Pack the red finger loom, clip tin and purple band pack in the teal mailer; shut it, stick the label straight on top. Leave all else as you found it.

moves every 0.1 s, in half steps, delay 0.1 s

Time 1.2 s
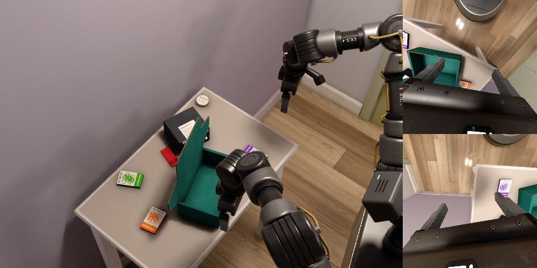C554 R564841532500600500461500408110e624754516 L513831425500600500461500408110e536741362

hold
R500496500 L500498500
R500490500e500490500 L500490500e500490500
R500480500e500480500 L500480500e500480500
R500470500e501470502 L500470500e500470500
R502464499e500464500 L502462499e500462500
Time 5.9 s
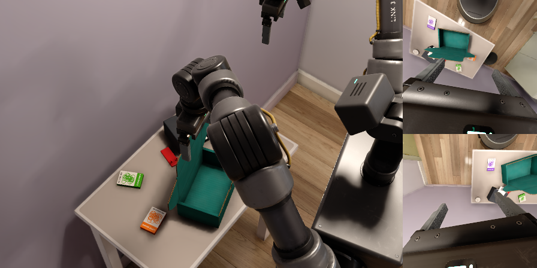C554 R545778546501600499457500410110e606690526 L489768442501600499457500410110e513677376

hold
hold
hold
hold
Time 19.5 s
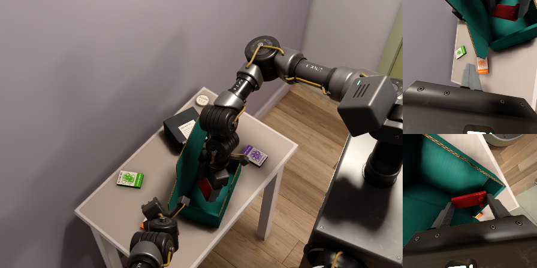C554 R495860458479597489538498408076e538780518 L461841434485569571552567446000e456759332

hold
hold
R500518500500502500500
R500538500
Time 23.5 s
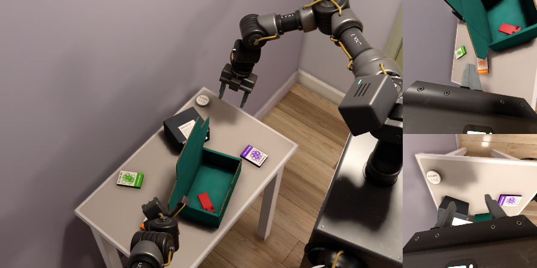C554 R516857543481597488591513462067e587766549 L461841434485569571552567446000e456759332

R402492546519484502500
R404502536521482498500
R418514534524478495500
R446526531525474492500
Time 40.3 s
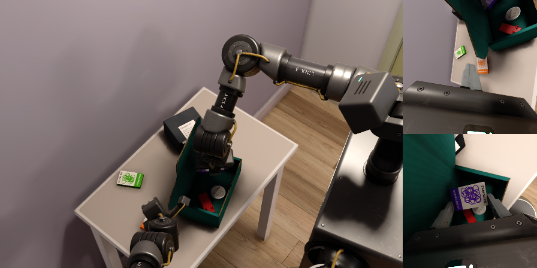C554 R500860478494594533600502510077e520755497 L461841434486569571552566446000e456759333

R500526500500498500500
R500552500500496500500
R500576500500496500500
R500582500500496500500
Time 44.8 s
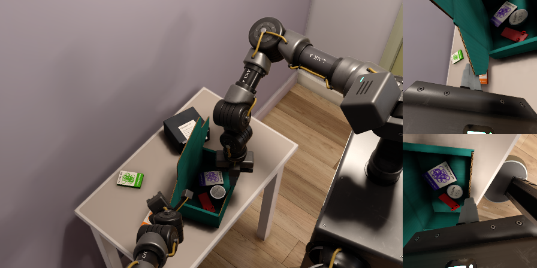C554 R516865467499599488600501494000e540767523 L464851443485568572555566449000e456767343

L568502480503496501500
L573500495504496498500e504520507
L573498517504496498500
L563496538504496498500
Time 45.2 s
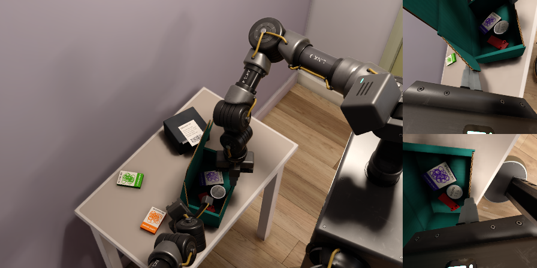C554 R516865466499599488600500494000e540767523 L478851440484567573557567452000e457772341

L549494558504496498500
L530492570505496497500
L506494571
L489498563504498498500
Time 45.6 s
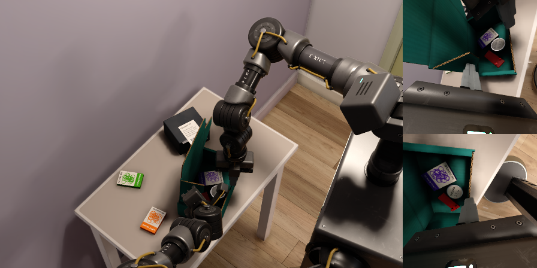C554 R516865467499599488600500494000e540767523 L487850451482565574559568455000e459776353

L476500552504498498500
L473500540
L471500532502498499500
L473500527
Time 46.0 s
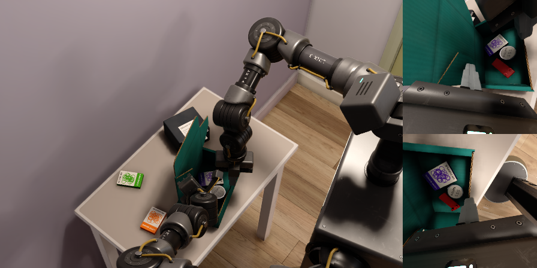C554 R516865467499599488600501494000e540767523 L483849460481563575560568457000e460776360

L482502518
hold
L496502504
hold
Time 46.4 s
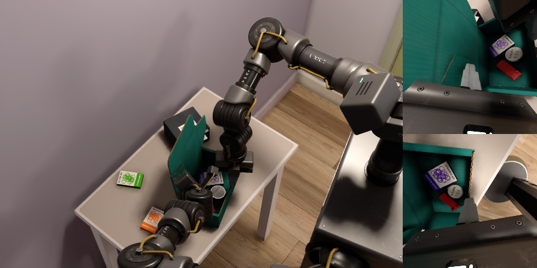C554 R516865467498599488600501494000e540767523 L480849463481563575560568458000e461776362

hold
L511500490
L525500474
L535502454e494500474
L533504441e493504463
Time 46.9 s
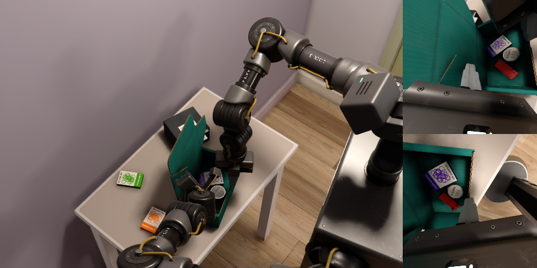C554 R516865467498599488600501494000e540767523 L483849460481563575560568458000e460776360

L522504431e493510445
L511504428498500496500
L505506433496496488500
R502518499 L504510445497494479500
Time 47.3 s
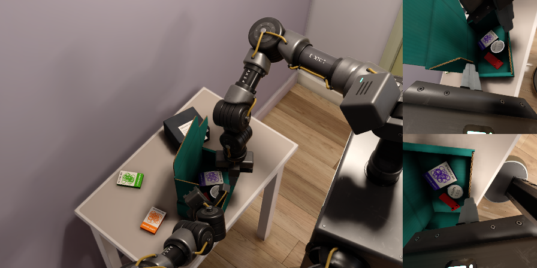C554 R516865467498599488600501494000e540767523 L488849447481564575561568458000e459777350

R502502499 L505516451495490471500
R503484501 L507516456495488467500
R499462507496502502500e509468513 L515516472494488465500
R495450518496502506500 L528516489496490464500
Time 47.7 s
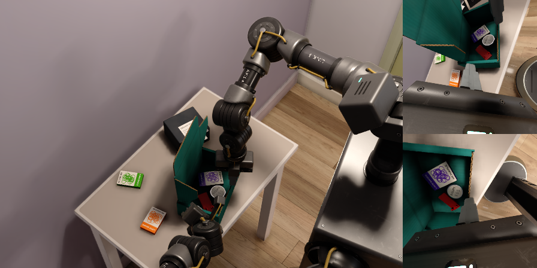C554 R516865467499599487600500494000e540767524 L489852436488568572574554461000e458776340

R491462536492502511500 L539516512496490464500
R484480554488500517500 L545516532498490463500
R479488579485502523500 L551516553499490462500e507516555
R478486596483504529500 L556516564499490462500
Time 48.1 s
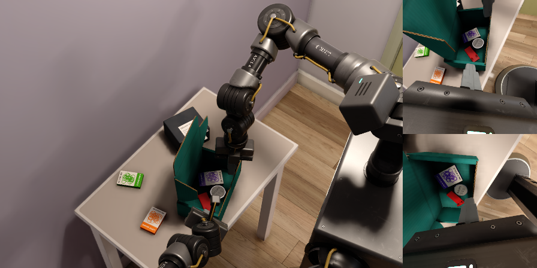C554 R514857473492598483600507493000e549761532 L496855437501571570588532466000e458777343

R482480603484504530500 L560516571500492464500
R487474605486504529500 L558514572501492466500
R488470602486504529500 L547510559502494472500
R488472602486504531500e612496532 L532508542502496481500
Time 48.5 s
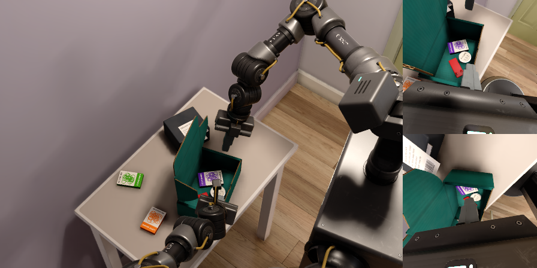C554 R510853493473592472596525489000e574762546 L507858451515569571595509471000e461783356

R479470597486504531500 L515504522502498490500
R468466589487504533500 L506502508
R455466571488504530500 L500500500
R445470552489504528500
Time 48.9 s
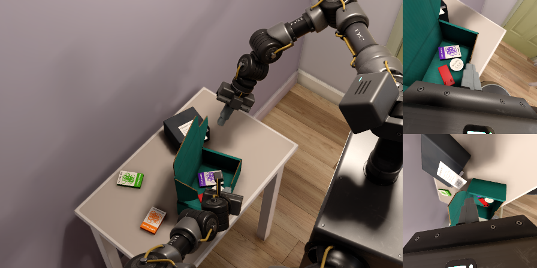C554 R506847513453581465588544483000e593761551 L512859457520567572596500473000e464786360

R444478527491502522500
R454486511495502516500
R472492503498502510500
hold
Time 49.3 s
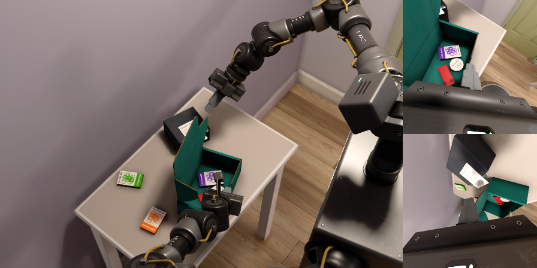C554 R496842520440570461580556478000e594764550 L512859457520567572596500473000e464786360

hold
hold
hold
hold
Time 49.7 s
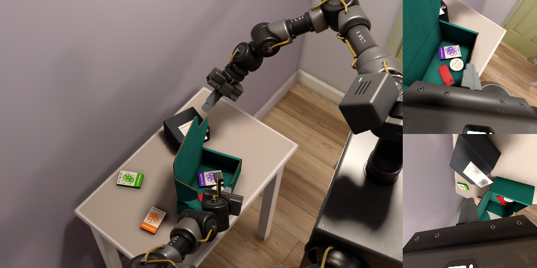C554 R494841520439569461579558478000e594764550 L512859457520567572596500473000e464786360

hold
L499500498
hold
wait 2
L500512504498498501500
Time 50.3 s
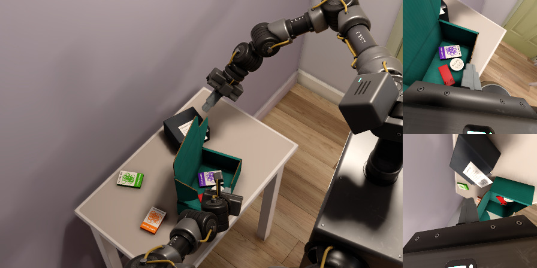C554 R494841520439569461579557478000e594764550 L512859457520567572596500473000e464786360

R499500498 L500520509
R488512490 L502526508
R477526480498498501500 L501524506497500499500
R463538471 L502522504
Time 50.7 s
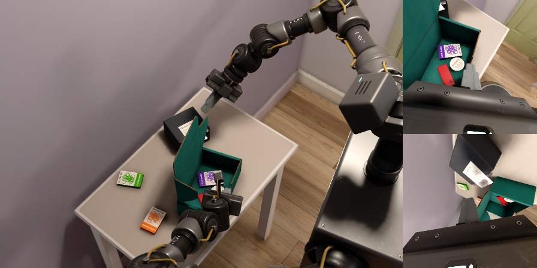C554 R494842520439569461579557478000e593765550 L512863458519568571597501474000e465789361

R458544465 L500520504
R476540469498500501500 L500522500
R502530477e491514495 L500522496498500501500
R537514484499498503500
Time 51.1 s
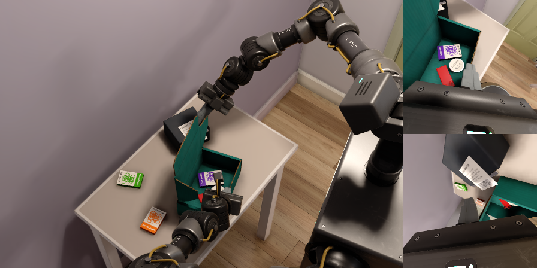C554 R487851513439568460579558478000e584771548 L512864460519567572597500474000e466790362

R559502484
R567498474497498504500
R561496457496496506500
R546496439496496506500 L498522496
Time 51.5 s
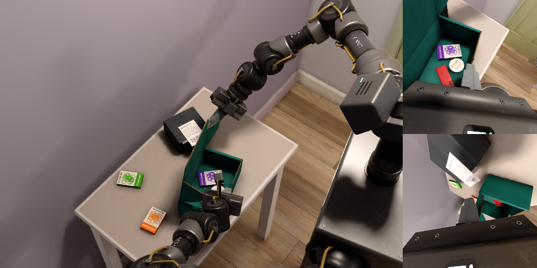C554 R499851508438566458577559478000e592771549 L512864459519566573597500474000e466791361

R525494429496496506500
R500492424495496507500
R478492428495496507500e468514494
R458496443496496506500
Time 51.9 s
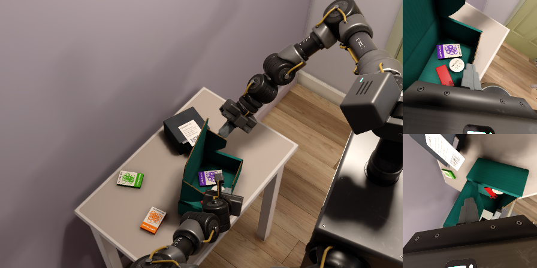C554 R503850494435562455575563478000e597774549 L512864459519566572597501474000e466791362

R447498459496496506500
R446502477
R452502488497498504500
R458500496499498503500
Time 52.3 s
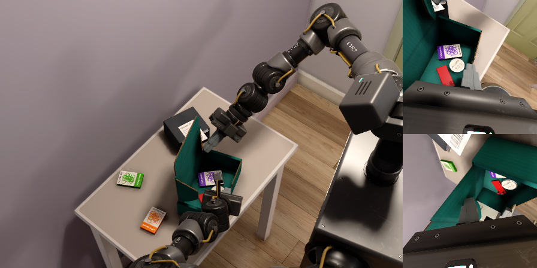C554 R494850487434559453573565479000e588777547 L512864460519566572597500474000e466791362

R462500499
R474500502
hold
hold
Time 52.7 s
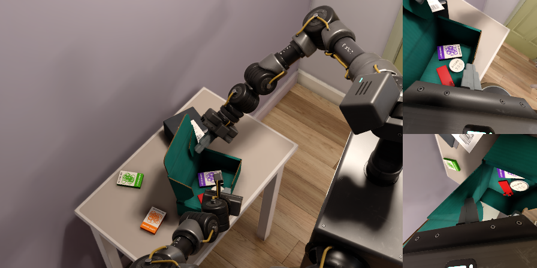C554 R488850487434558452573565479000e582778545 L512864459519566572597500474000e466791362

hold
R519500502
R540500505
R563502514
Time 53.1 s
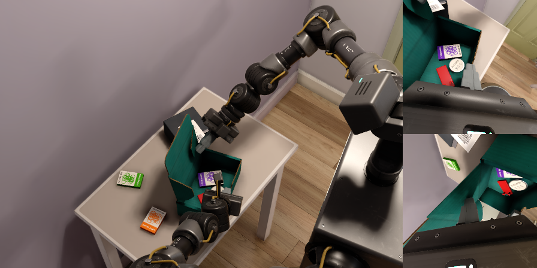C554 R490849486434558452573565479000e583778546 L512864459519566572597500474000e466791362

R571502525500500500530
R567500541497500499500
R552494552496500497500e557474512
R530476557488500490500
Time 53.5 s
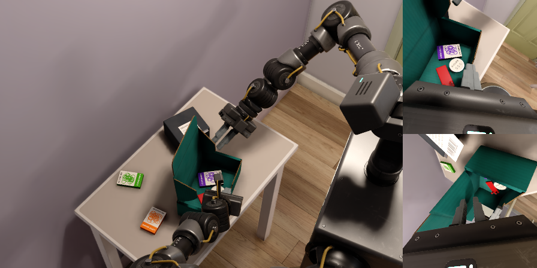C554 R504849492434558452573565478023e596776549 L512864459519566572597500474000e466791362

R510458553483498484500
R497444548475498477500
R488438544472498474500
R479436526467498474500
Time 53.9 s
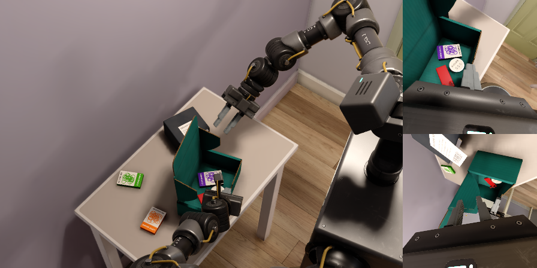C554 R506840503441558444580553471030e602768550 L512864459519566572597500474000e466791362

R472442507468496476500
R464446491468496476500
R460450482466496477500
R463456483466496477500
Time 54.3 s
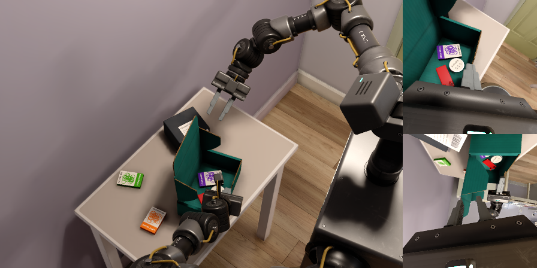C554 R501828504453553430588530463030e595764551 L512864459519566572597500474000e466791362

R465462488467494478500
R468466494467494478500
R470470499470494479500
R477478503476496483500
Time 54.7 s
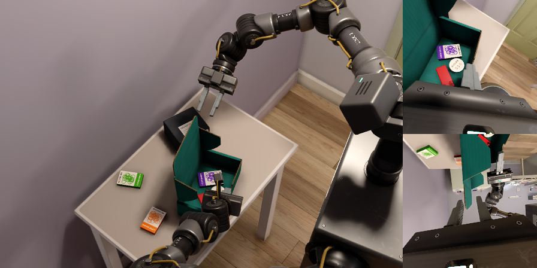C554 R494820501463542417592507462030e584765548 L512864459519566572597500474000e466791362

R483486502483498488500
R492494502490498494500
R496498502
hold
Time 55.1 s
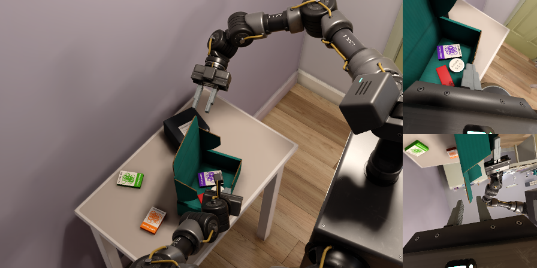C554 R491817502468535412593496464030e578766546 L512864459519566572597500474000e466791362

hold
hold
hold
R496504502
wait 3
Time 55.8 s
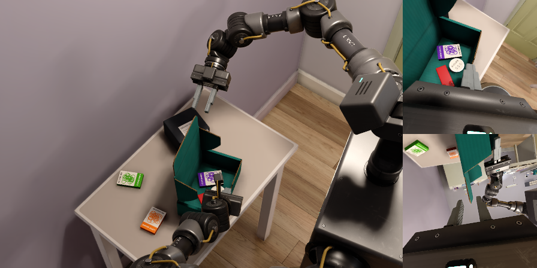C554 R491818502468535412593497464030e577766546 L512864459519566572597500474000e466791362

R493506490
R489512477499500498496
R481516462
R478520455498500496494e481512489
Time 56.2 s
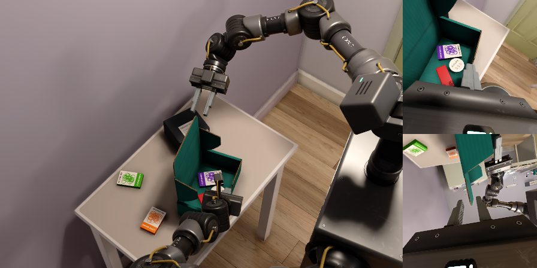C554 R490819499468535412593496464026e576767546 L512864459519566572597500474000e466791362

R477520453
R478520455498500496500
R481518462
R486514471499502498500
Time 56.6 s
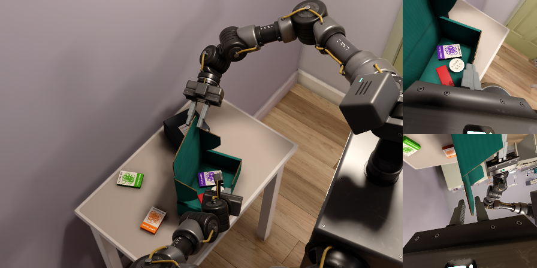C554 R486823489469535412593494465023e572770544 L512864459519566572597500474000e466791362

R490508485
hold
hold
R499502503499500498494
hold
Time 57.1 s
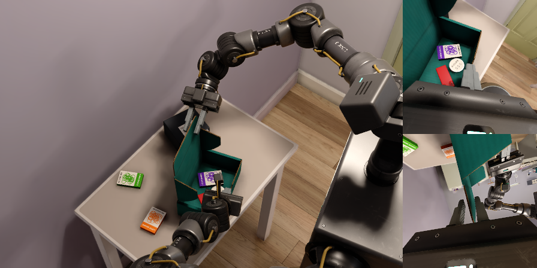C554 R484824486468535412593493464023e570772542 L512864459519566572597500474000e466791362

hold
R500500500
R500500500500500500494
hold
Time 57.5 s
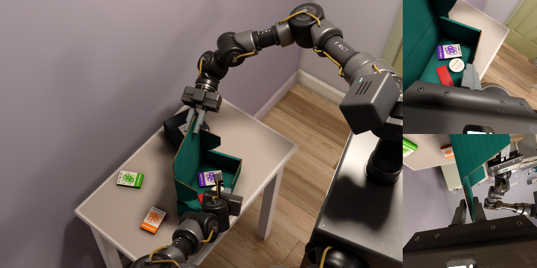C554 R484824486468535412593493464012e570772542 L512864459519566572597500474000e466791362

R498502501498500501497
hold
R498502501500500500497
hold
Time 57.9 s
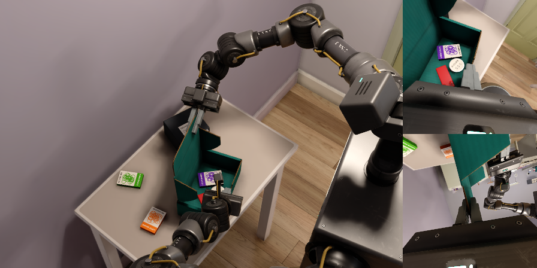C554 R484825486468534412593493464003e570773542 L512864459519566572597500474000e466791362

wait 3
R498500501503500505500
R502502499506500513500
R505502497510500524500
R507504496512500530500
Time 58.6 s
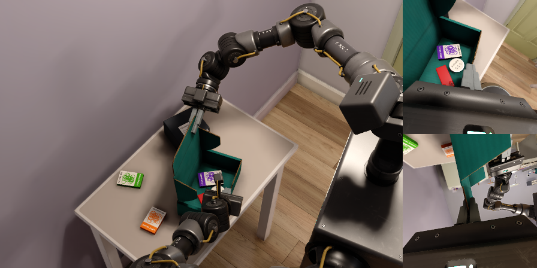C554 R485824486467534412593497464003e571773543 L512864459519566572597500474000e466791362

R508504498514500533500
R508504498515500535500
R508504498516502537500
R508504498516502537500
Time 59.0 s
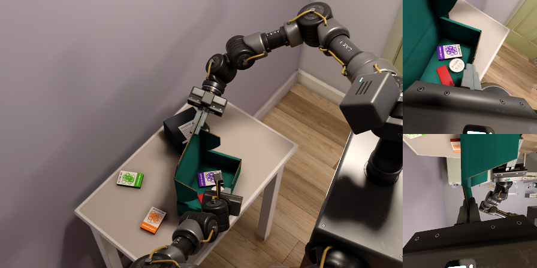C554 R487825485460534415591521465003e577774545 L512864459519566572597500474000e466791362

R508504498514502538500
R506504499514502538500
R504506498515502539500
R504508498515502539500e521508503
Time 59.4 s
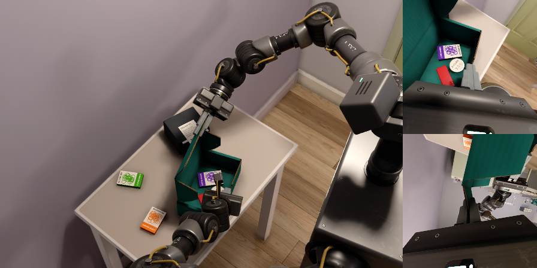C554 R489825484452531418583546468003e583775546 L512864459519566572597500474000e466791362

R504510498514502538500
R504510498514502538500
R504510498513502536500
R505512497513502536500
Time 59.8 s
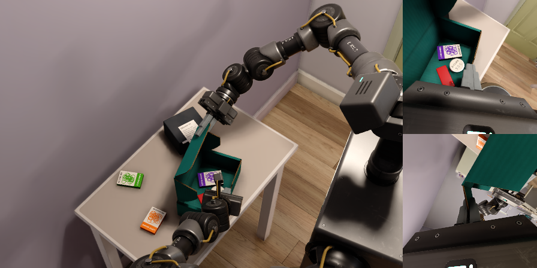C554 R490827484444525421568569474003e587777547 L512864459519566572597500474000e466791362

R505512497513500536500
R505512497514500538500
R504512498514500538500
R502512499513500536500
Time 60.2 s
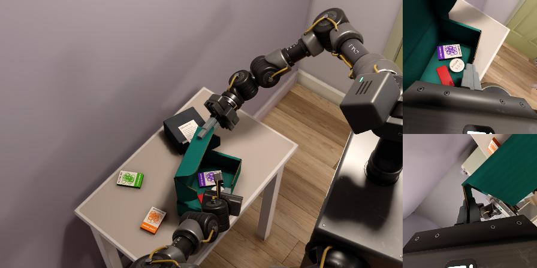C554 R492829483439518423548586482003e590781546 L512864459519566572597500474000e466791362

R500514500513500536500
R498514501513500536500
R498514501513500536500
R500514500513500536500
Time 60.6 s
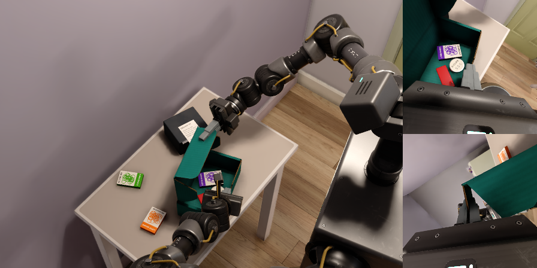C554 R492831483435509424524597491003e591786545 L512864459519566572597500474000e466791362

R500514500512500534500
R500514500511500532500
R500512500511500526500
R500508500506500517500
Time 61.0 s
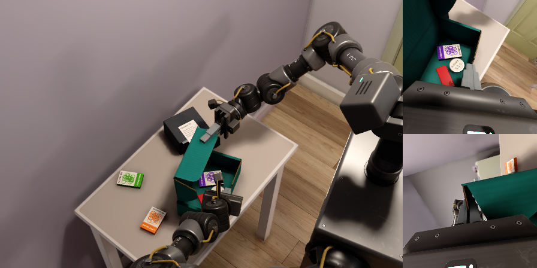C554 R493833483434500425500600500003e591791542 L512864459519566572597500474000e466791362

R498506501504500507500
R498504501e493500499
Re494498501
R496504502500500500500
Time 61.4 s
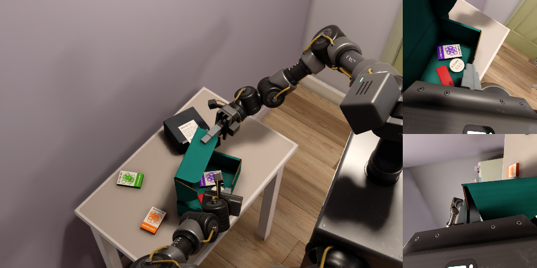C554 R493834483434497425492600503003e590793542 L512864459519566572597500474000e466791362

hold
hold
hold
R498504501500500500519
hold
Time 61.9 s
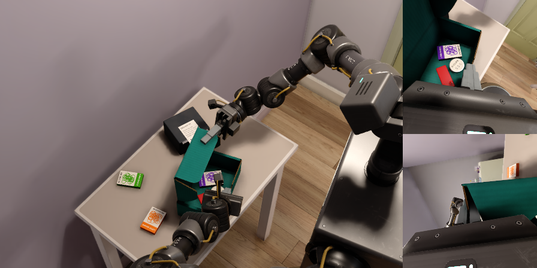C554 R493834483434497425491600504003e590793542 L512864459519566572597500474000e466791362

hold
hold
R495510503496500493528
R495506503494500487500
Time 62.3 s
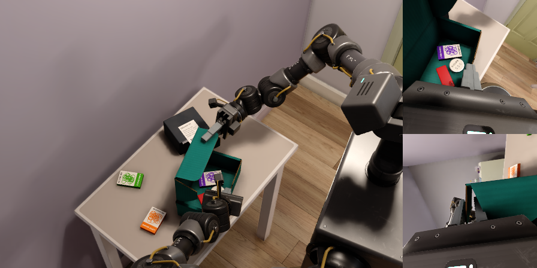C554 R493832483434497425491599504025e590792542 L512864459519566572597501474000e466791362

R495508503489500478500
R491506504486498471500
R487498506483498466500
R487492504483498461500
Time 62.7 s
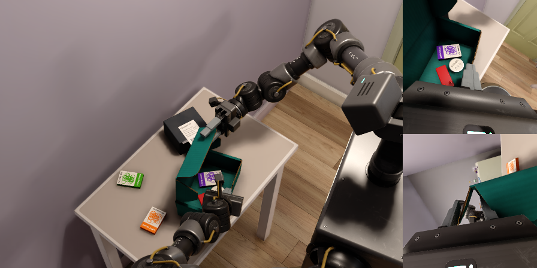C554 R493830483434503425505600499047e591789544 L512864459519566572597501474000e466791362

R491488504484500463500 L496508493
R496484504485500470500 L496490488e491478500
R507484514489500477500 L492472479e485466492
R521484525495498485500 L489464474e482464482
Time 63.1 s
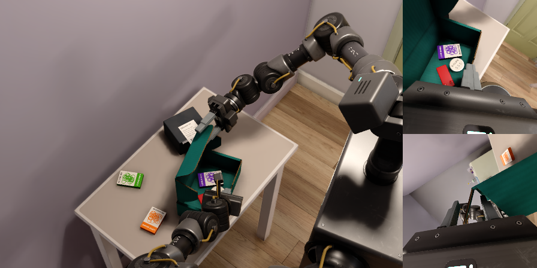C554 R491828485435510425528595489048e591784545 L512863458519568571597500474000e465790361

R538486541 L485470465e482472469
R550490556499500498500 L478488455499502498500e485484452
R542490557499502498522 L468502449501502497500e487492437
R515486544502504495500 L458506447503502496500e490492434
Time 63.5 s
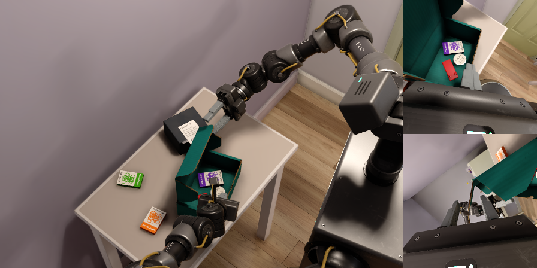C554 R499825494436512424533594487048e599779548 L508858451520568571596500474000e462784355

R482476531505510491500 L444506450503504496500
R450466525509518487500 L429500459501506497500
R434460524512522483500 L418496474501506497500
R431460518511524481500 L412494490501508497500
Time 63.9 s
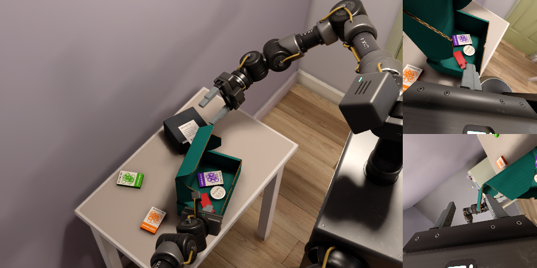C554 R494820500430520431539591488070e601774549 L496859441523566571596498471000e459781343

R435466503510524479500e462466503 L412498503501508497500
R437472482509526478500e453468501 L418504518501508497500
R444478459511528477500e447472497 L426516532501510497500
R449486438510528475500e431472492 L432526547501510497500
